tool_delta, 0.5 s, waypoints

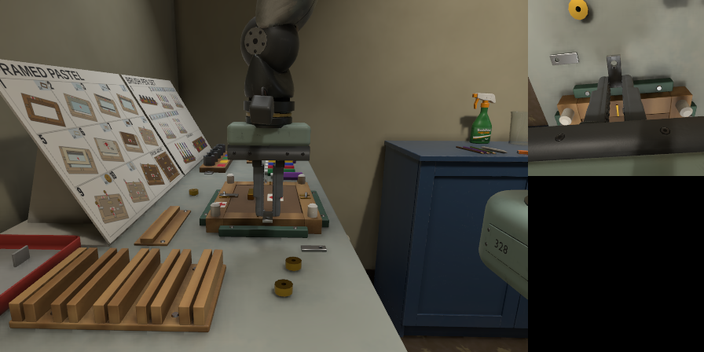R 6 161 475, -1 100 0, -100 -1 2, 13. Base. Camera 219, 0 23 97, 100 0 0

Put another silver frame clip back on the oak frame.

R427507497500500500487
